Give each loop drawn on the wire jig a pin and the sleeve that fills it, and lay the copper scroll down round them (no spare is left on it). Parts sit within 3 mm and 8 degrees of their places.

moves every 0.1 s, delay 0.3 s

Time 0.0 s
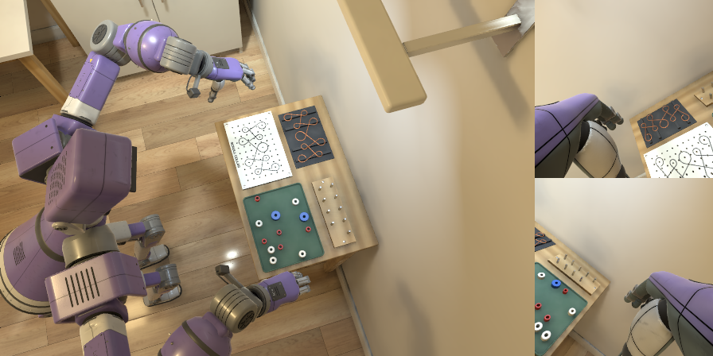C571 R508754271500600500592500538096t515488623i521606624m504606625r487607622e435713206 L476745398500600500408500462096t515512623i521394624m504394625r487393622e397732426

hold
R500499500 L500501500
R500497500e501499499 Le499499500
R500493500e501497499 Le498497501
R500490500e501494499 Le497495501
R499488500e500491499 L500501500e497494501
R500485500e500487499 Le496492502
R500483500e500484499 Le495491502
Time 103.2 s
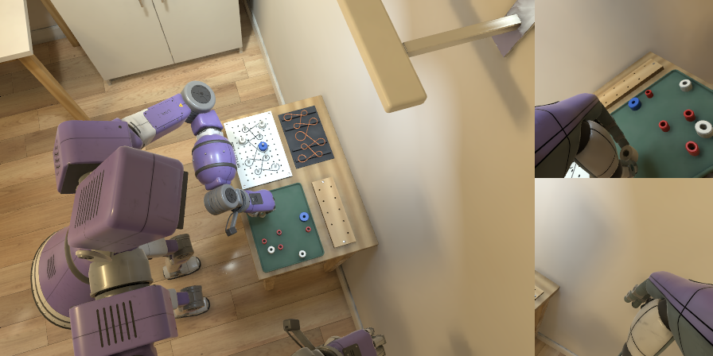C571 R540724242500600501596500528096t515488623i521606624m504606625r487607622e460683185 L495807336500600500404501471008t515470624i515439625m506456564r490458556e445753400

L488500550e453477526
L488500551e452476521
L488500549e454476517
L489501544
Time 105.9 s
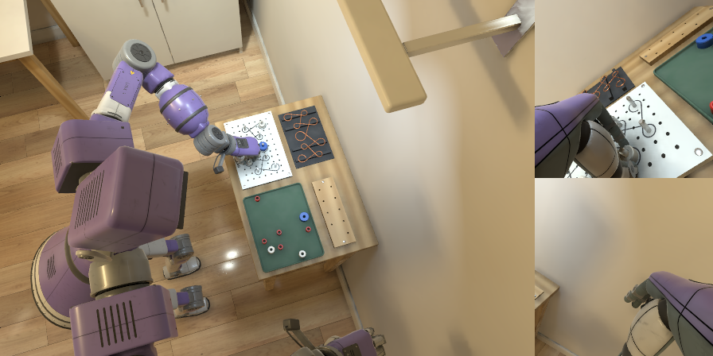C571 R540724242500600500596500528096t515488623i521606624m504606625r487607622e460683185 L485817377500600501404500471012t515473624i515437626m507455563r490457556e410739417

L502481498t500504500m500501503r500501505
L509479485m500501508r500501506
L517484470r500501505e530506495
L523491459r500501505
L525497454m500500502r500501504
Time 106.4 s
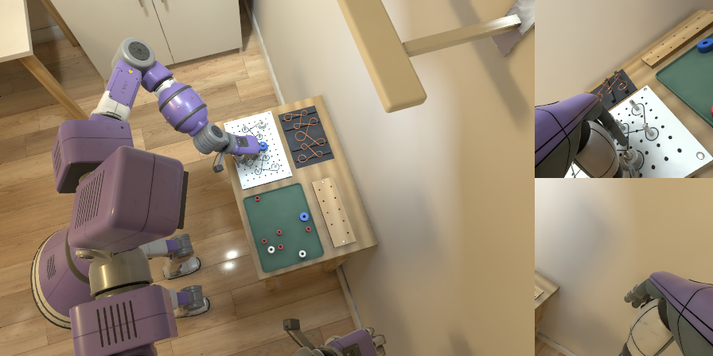C571 R540724242500600500596500528096t515488623i521606624m504606625r487607622e460683185 L487811375500600500404500471020t515477624i514429626m507456567r490458560e411738417

L525500453m500500502
L526499453m500500502e550518474
L527500452m500500502e550515470
L526500453m500500502e545514467
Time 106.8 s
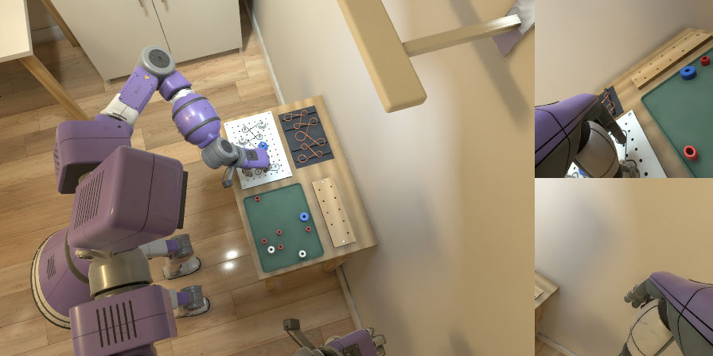C571 R540724242500600500596500528096t515488623i521606624m504606625r487607622e460683185 L497809356500600500404500471020t515478624i514428626m507457572r490460566e430745410

L525500453e541513464
L526500453e538511461
L526500453e535509459
L526500454e531507458
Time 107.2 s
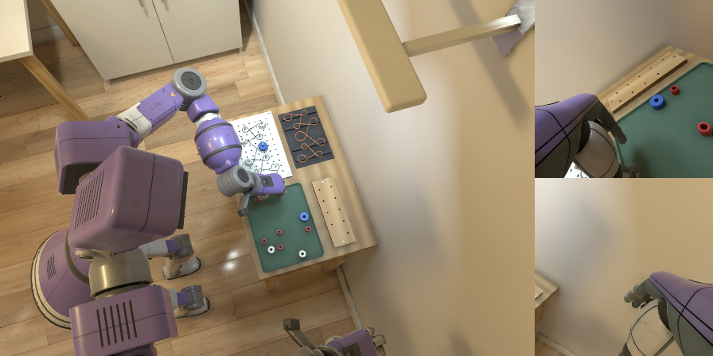C571 R540724242500600500596500528096t515488623i521606624m504606625r487607622e460683185 L507809339500600501404500471020t515478624i514428626m507457574r490460566e450752396

L526499452e529505456
L525500454e525503456
L523503458e520503458
L518506467e513504466
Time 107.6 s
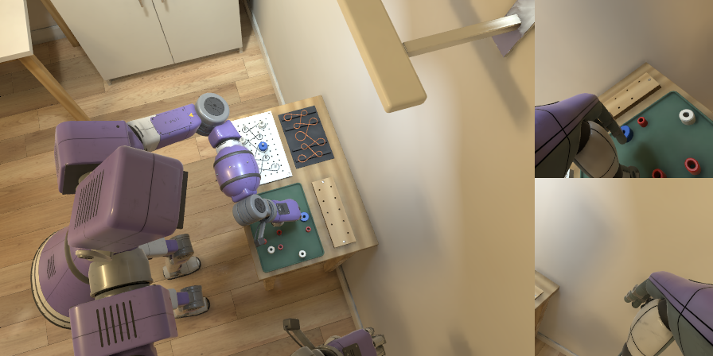C571 R540724242500600500596500528096t515488623i521606624m504606625r487607622e460683185 L518809319500600501404500471020t515478624i514428626m507457574r490460566e464755378

L512512479e506506477
L505517490e500507488
L502512497
L500504500
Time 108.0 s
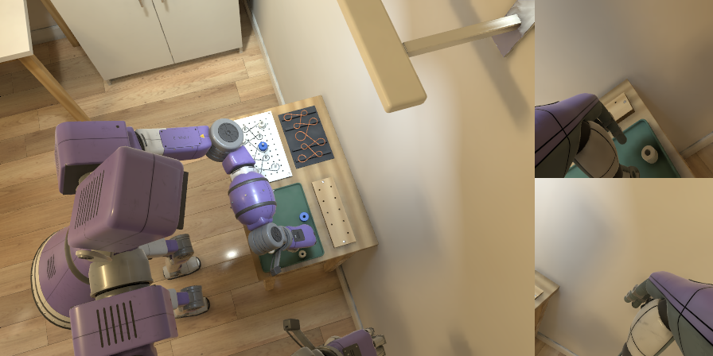C571 R540724242500600500596500528096t515488623i521606624m504606625r487607622e460683185 L527811303500600501404500471020t515478624i514428626m507457574r490460566e471756363

hold
hold
L500505500t500497500i500506499
L500510500t500495500i500508499
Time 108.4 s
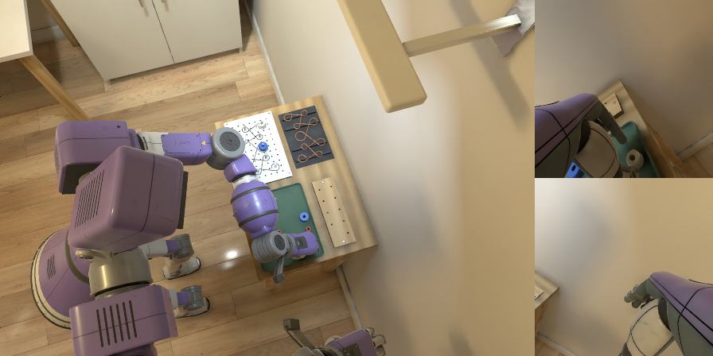C571 R540724242500600500596500528096t515488623i521606624m504606625r487607622e460683185 L528815301500600501404500471020t515478624i514428626m507457574r490460566e471757362

L499511500t500495500i501507500
L499509500t500495500i501505500
L500505500t500496500i500505500
Lt500496500i500506500
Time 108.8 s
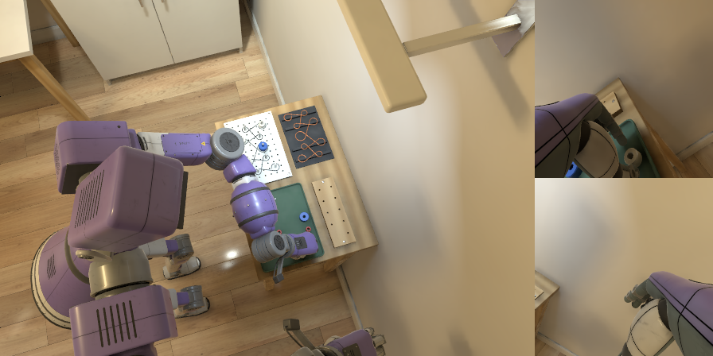C571 R540724242500600500596500528096t515488623i521606624m504606625r487607622e460683185 L528818301500600501404500471013t515474624i515435625m507457574r490460566e470759361

Lt500498499i500502499
L500499500t501494498i501506498m500500498r500500498
L500492500t501492498i501508497m500500497r500500497
L500483501t501491498
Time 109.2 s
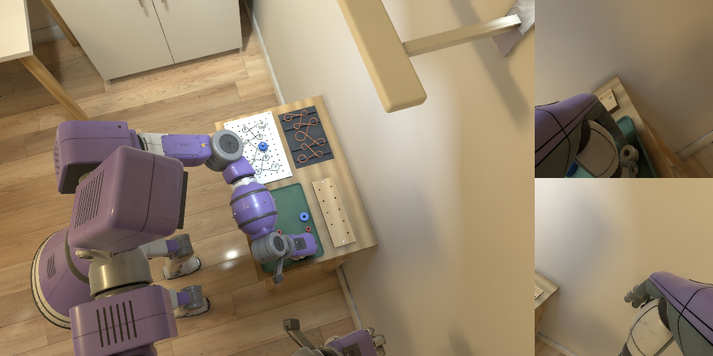C571 R540724242500600500596500528096t515488623i521606624m504606625r487607622e460683185 L528819301500600501404500471009t515471625i515438626m507457574r490460566e470760361

L498474510i501508498m500500497r500500497
L494470520i501509498m500500497r500500497e499485525
L490478535t501491498i502509497m500500497e492486537
L487493545t501489497i502510496m500500497r500500497e483492544
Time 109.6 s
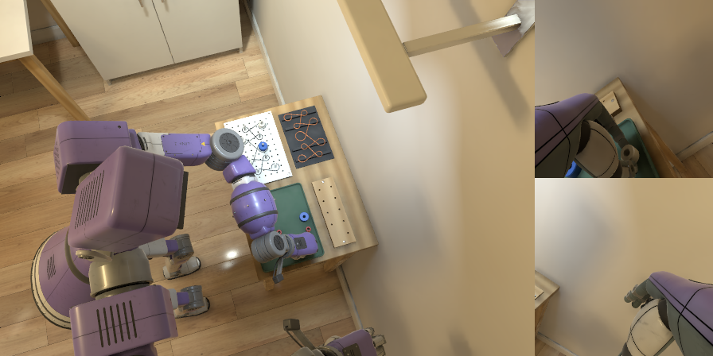C571 R540724242500600500596500528096t515488623i521606624m504606625r487607622e460683185 L528814302500600501404500471008t515470624i515439625m507457572r490460563e470757363

L486500552i502511496m500500497e476495547
L486500552m500500497r500499497e473493545
L486500551m500500497e470491543
L486500552i501510497m500500497r500499498e468490541
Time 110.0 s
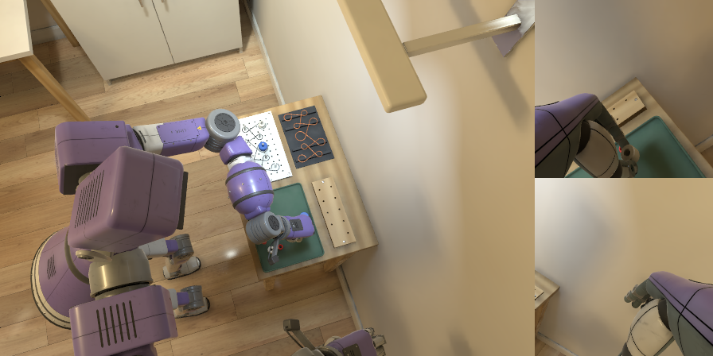C571 R540724242500600500596500528096t515488623i521606624m504606625r487607622e460683185 L523807317501600500404501471008t515471624i516439625m507456568r490460559e464753380

L485500552e465489538
L486500551m500499498r500499499e464488535
L486500550e463487531
L486501551e461486529
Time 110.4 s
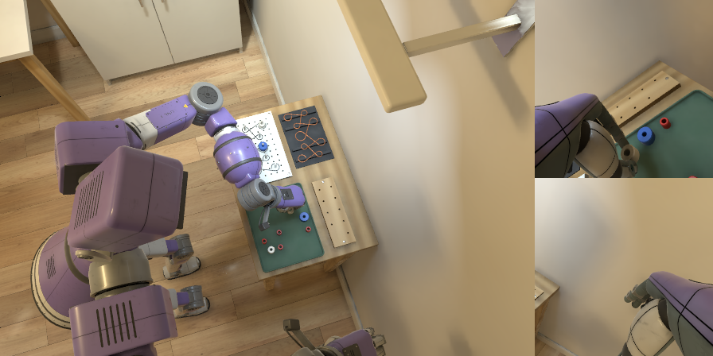C571 R540724242500600500596500528096t515488623i521606624m504606625r487607622e460683185 L516807342500600501404500471008t515470624i515439625m507456564r490458557e450749398

L487500549e462485525
L487501546
L491504533
L495507520
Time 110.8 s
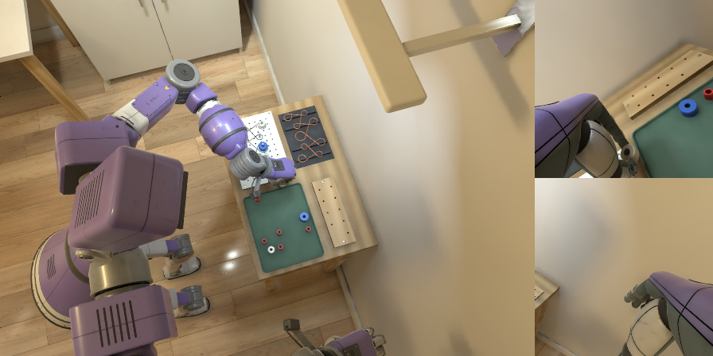C571 R540724242500600500596500528096t515488623i521606624m504606625r487607622e460683185 L511807361500600500404501471008t515470624i515439625m507455563r490458556e434743410

L498506508
hold
hold
hold
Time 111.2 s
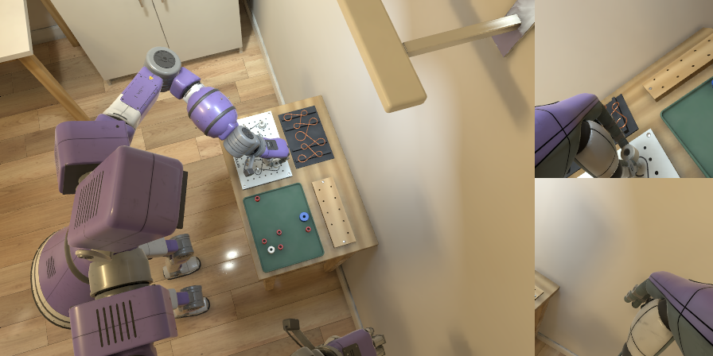C571 R540724242500600500596500528096t515488623i521606624m504606625r487607622e460683185 L507809373500600500404500471008t515470624i515439625m507455563r490458556e427741413

L500503500
L500506501
L500509501
L500512500
L500515500
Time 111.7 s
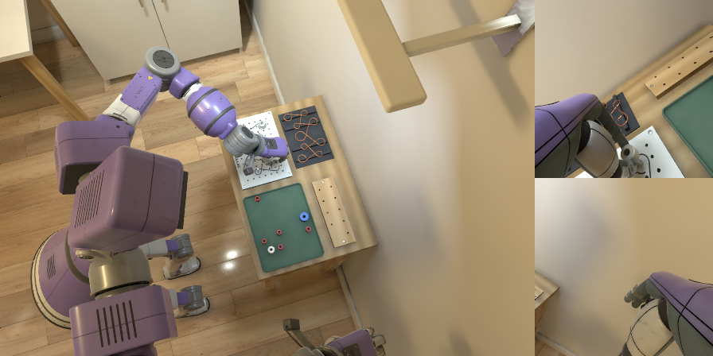C571 R540724242500600500596500528096t515488623i521606624m504606625r487607622e460683185 L507810373500600501404500471008t515470624i515439625m507455563r490458556e427742413

L500515500
L500509500
L500503500
hold
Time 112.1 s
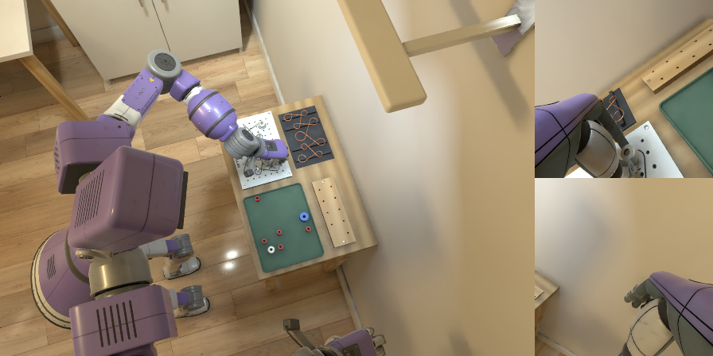C571 R540724242500600500596500528096t515488623i521606624m504606625r487607622e460683185 L507816373500600500404500471008t515470624i515439625m507455563r490458556e427745412

hold
L500501500t500494499i501506499
Lt500499500i500501500
Lt500501500i500499500
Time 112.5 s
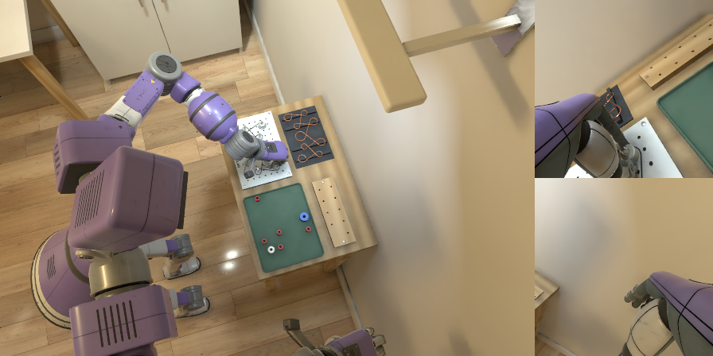C571 R540724242500600500596500528096t515488623i521606624m504606625r487607622e460683185 L507817374500600501404500471008t515470624i515439625m507455563r490458556e427745412

Lt500502500i500499500
L500501500t500502500i500498500
L500499500t500503500i500498500
L500490500t500503500i500497500
L499480497t500502500i500496500m500501505r500501504
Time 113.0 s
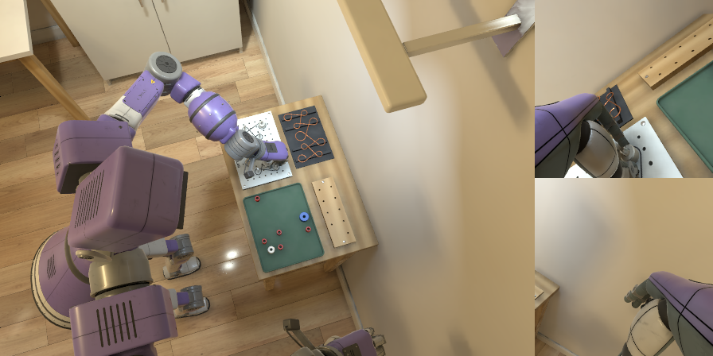C571 R540724242500600500596500528096t515488623i521606624m504606625r487607622e460683185 L507817374500600501404500471011t515473624i515437626m507455562r490458556e427745412

L491479483m500502507r500502506e502492502
L483483468m499501509r500502507
L478491458m499500506r500501505
L476498453m500500502r500500504
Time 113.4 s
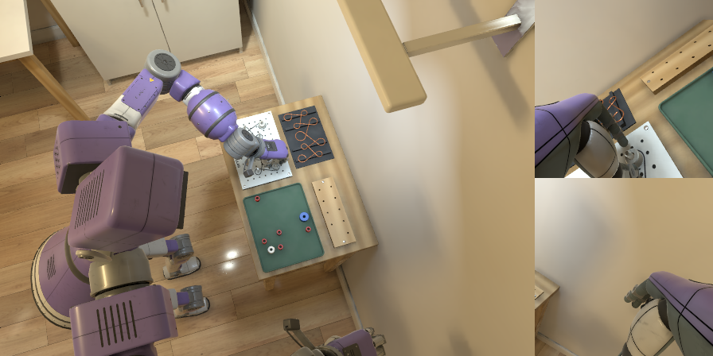C571 R540724242500600500596500528096t515488623i521606624m504606625r487607622e460683185 L506811371500600500404500471015t515475624i515432626m507457567r490459560e427743412

L476503455m500500502
L480507462e516516487
L487513476
L494517489m500499501
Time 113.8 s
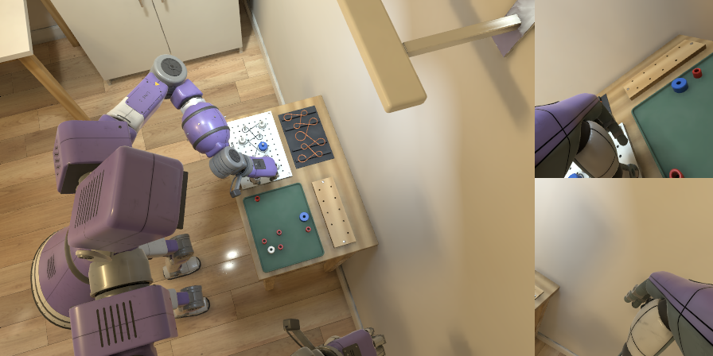C571 R540724242500600500596500528096t515488623i521606624m504606625r487607622e460683185 L495810350500600501404501471016t515475624i515432626m506457572r490460566e432748409

L498513497m500499501
hold
hold
L500500500
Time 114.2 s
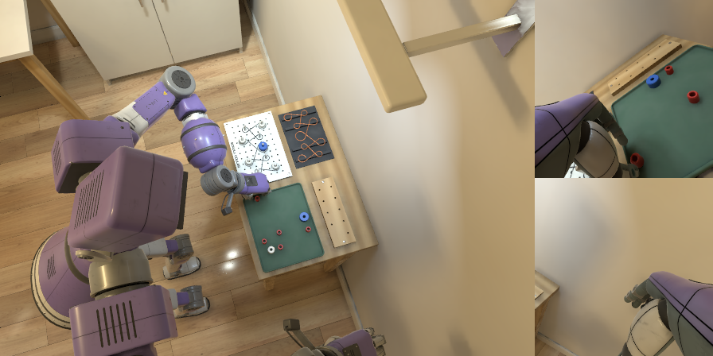C571 R540724242500600500596500528096t515488623i521606624m504606625r487607622e460683185 L493815346500600501404500471016t515475624i515432626m506457574r490460566e435753405

L500501500t500497500i499503500
L500505500t500495500i500505500
L499509499i500506500
L499510500t500496500i500506500
L500509500t500496500i500506500
Lt500496500i501506500
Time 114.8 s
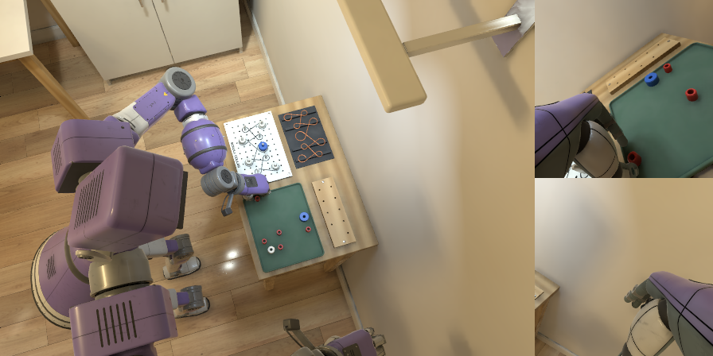C571 R540724242500600500596500528096t515488623i521606624m504606625r487607622e460683185 L492817345500600501404500471010t515471624i515436626m506456574r490460566e435754405

L500502500t500496500i501506500
Lt501498499i501504498
L500499500t501493498i501508497m500500498r500500499
L500492500t501488496i501511495m500500497r500500497
